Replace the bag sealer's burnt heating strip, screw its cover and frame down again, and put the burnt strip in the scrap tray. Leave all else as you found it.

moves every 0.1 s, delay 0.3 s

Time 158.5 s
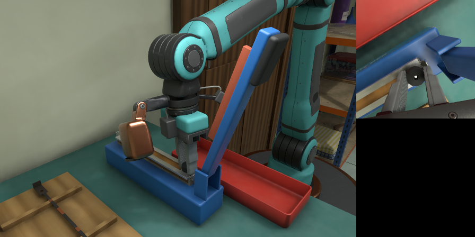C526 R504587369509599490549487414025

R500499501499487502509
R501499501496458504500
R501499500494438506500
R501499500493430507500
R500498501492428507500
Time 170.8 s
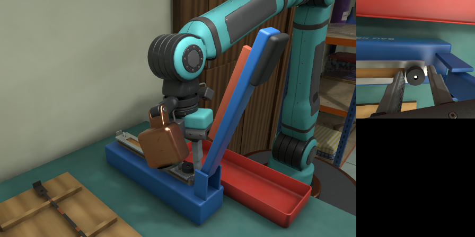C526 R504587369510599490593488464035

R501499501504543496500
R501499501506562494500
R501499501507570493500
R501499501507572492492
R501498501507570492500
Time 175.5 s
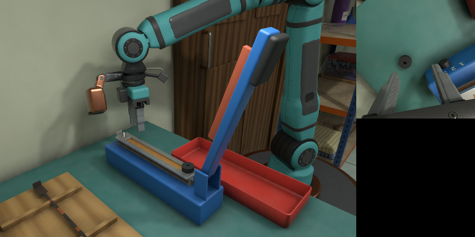C526 R469593429501600498546498411049

hold
hold
R501507500501500501494
R501515501501500501493
R501521501
R501521501500500500500
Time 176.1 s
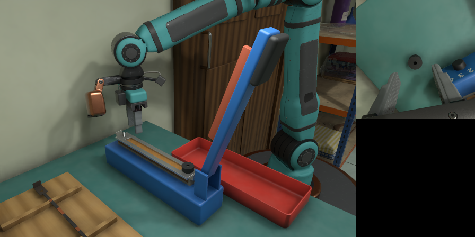C526 R467596432500600499547499412049

R501519500
R502517500
R501514500
R501511500
R501507500
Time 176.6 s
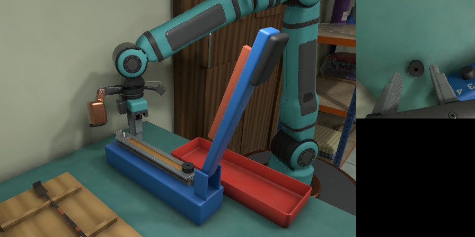C526 R467604433500600500547500412042

hold
hold
hold
R501498500500500500478
hold
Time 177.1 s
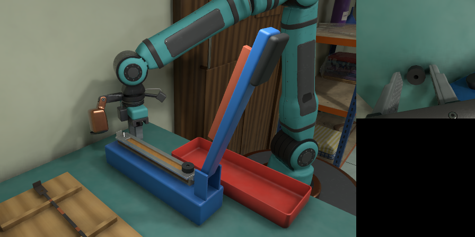C526 R467609433500600500547500412042

hold
R501499500
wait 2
R501493500500500500490
R501485499
R503472495500495500500
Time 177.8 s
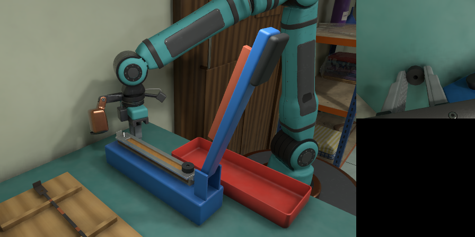C526 R467609433500600500547500412026

R506461489500489500500
R507454481500476500500
R507453475500465500500
R504460474500455500500
R501467475500450500500
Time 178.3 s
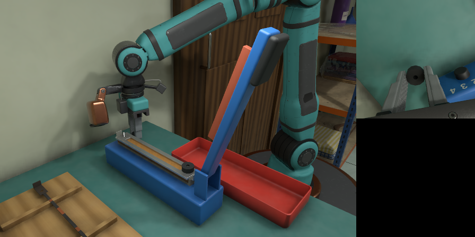C526 R468602431500600500551500414026

R499474477499448500500
R497478479499447500500
R496481480500447500500
R495481480500447500500
R494482480500447500500
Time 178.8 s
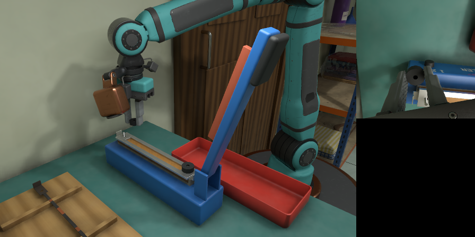C526 R469585421500600500594500466026

R493483479500448500500
R492492479500455500500
R491502480500465500500
R493510486500478500500
R497512493
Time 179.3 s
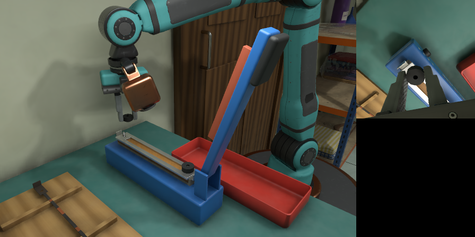C526 R466579413500600500594500533026

R500510498
R501508500
R501505500
hold
hold
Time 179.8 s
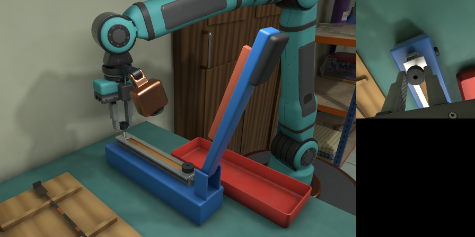C526 R464582408500600500579500562026

hold
R501499500
R501500500
R501502500
R501503500
R501503500
R501503500
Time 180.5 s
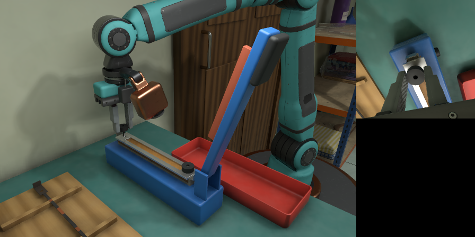C526 R464583408500600500579500562026

R501503500
R501504501
R501504501
hold
hold
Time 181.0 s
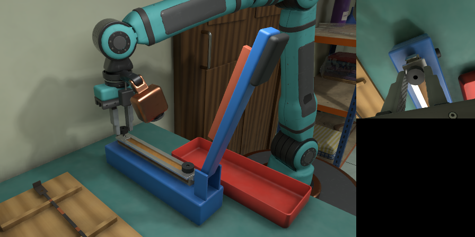C526 R464585408500600500579500562026

R501499500
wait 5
R501499500500521500500
R501499500500543500500
R501499500500560500500
R501499500500565500500
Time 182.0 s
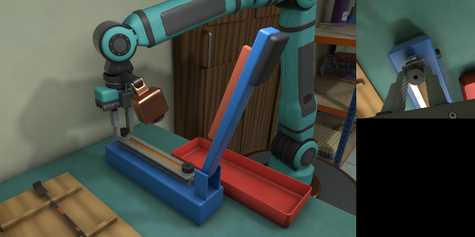C526 R464586408500600500579500562026

R501499500500567500500
R501499501500567500500
R501499501500567500500
R501499500500567500500
R501498500500568500500
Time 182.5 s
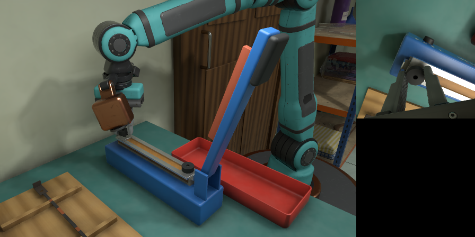C526 R464586408500600500598500481026

R501498500500568500500
R501498500500568500500
R501498500500567500500
R501498500500567500500
R501498500500567500500
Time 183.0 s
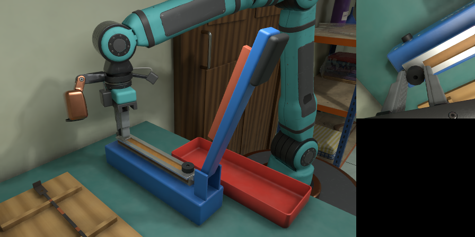C526 R463586408500600500540500408026

R501498500500567500500
R501498500500567500500
R501498500500568500500
R501498500500568500500
R501498500500568500500
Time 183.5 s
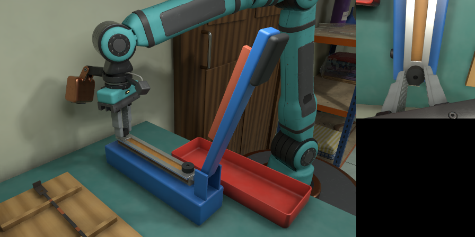C526 R463586408500600500448500415026

R501498500500567500500
R501498500500567500500
R501498499500567500500
R501498499500567500500
R501498499500564500500
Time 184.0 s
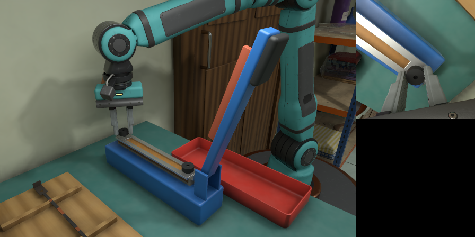C526 R464587408500600500400500495026

R501498500500546500500
R501498500500526500500
hold
hold
hold
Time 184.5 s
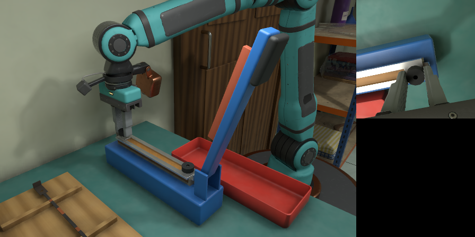C526 R464587408500600500430500571026

hold
R501498500500477500510
R501498500500454500508
R501498500500436500500
R501498500500431501500
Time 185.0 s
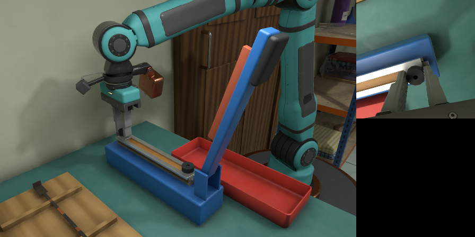C526 R464587408500600500433500574026

R501498500500429501500
R501499500500429500500
R501499500500429500500
R501499500500429500500
R501499500500429501500
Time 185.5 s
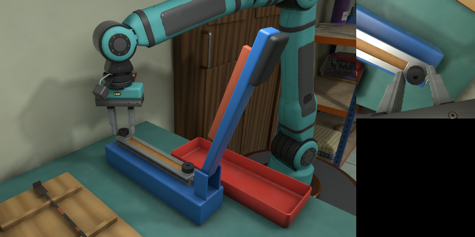C526 R464586408500600500400500494034

R501498500500429501500
R501499500500429500500
R501499500500428500500
R501499500500428500500
R501498500499429500500
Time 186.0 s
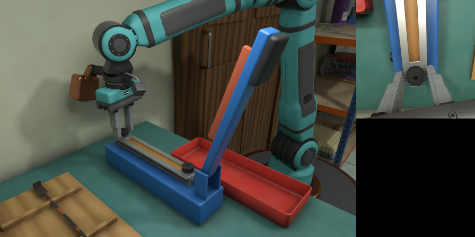C526 R464586408500600500444500417034

R501498501499429500500
R501499501499429500500
R501499501500429500500
R501499500500429500500
R501499500500429500500
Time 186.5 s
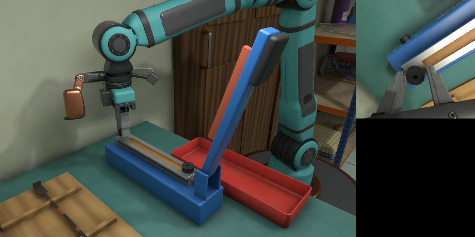C526 R464586408500600500551500414034

R501499500500429500500
R501499500500429500500
R501498500500429500500
R501498500500428500500
R501498500500428500500
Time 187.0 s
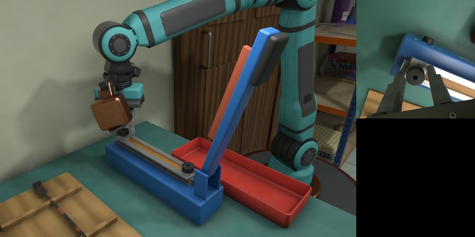C526 R464586408500600500599500488034

R501499500500429500500
R501499500500429500500
R501499500500429500500
R501499500500432500500
R501499500501451500500
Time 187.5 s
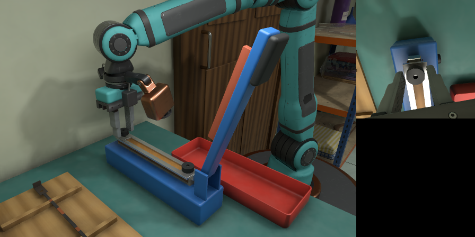C526 R464586408500600500553501585034

R500499500501477500486
R501498500501513500500
R501498500500542500500
R501498500500561500500
R501498500500569500492
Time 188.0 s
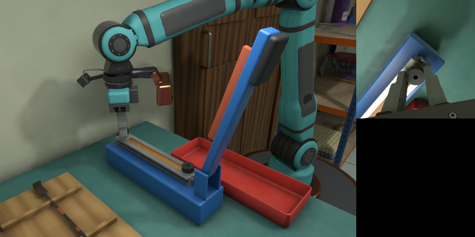C526 R464586408500600500485500599025

R501498500500571500500
R501498500500571500500
R501498500500571500500
R501498500500572500500
R501498500500572500500
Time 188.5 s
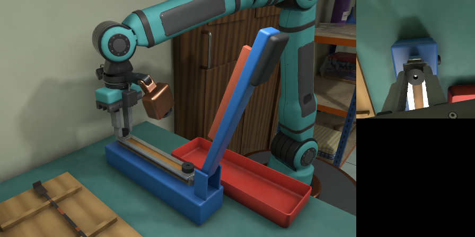C526 R464586408500600500566500575025

R501498500500571501500
R501498500500571501500
R501498500500571500500
R501498500500571500500
R501498500500571500500
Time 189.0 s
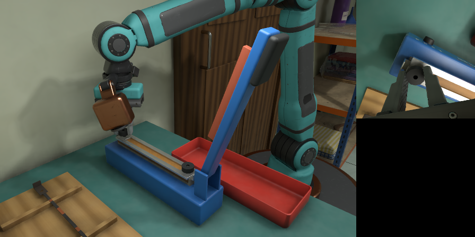C526 R464586408500600500599500483025

R501498500500571500500
R501498500500572500500
R501498500500572500500
R501498500501572500500
R501498500501571500504
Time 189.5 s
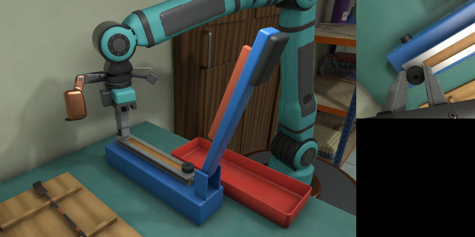C526 R464587408500600500537499407025

R501498500501571500500
R501498500500571500500
R501498500500571500500
R501498500500571500500
R501498500500571500500
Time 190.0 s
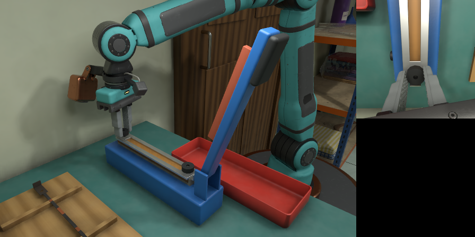C526 R464587408500600500448500415025

R501498500500571500500
R501498500500572500500
R501498500500572500500
R501498500500568500500
R501498500500548500500
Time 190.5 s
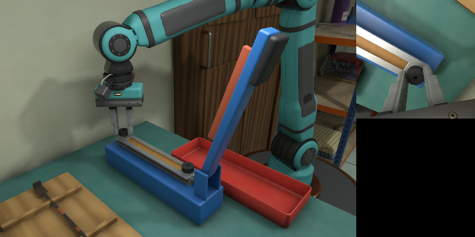C526 R464587408500600500400500499024

R501498500500526500500
hold
hold
hold
hold
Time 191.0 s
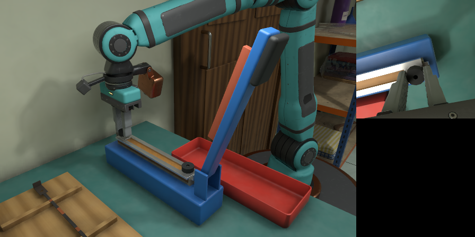C526 R464587408499600500431499573024

R501498500499478499510
R501498500499455499500
R501498500500437500500
R501499500500431500500
R501499500500429501500
R501499500500429500500
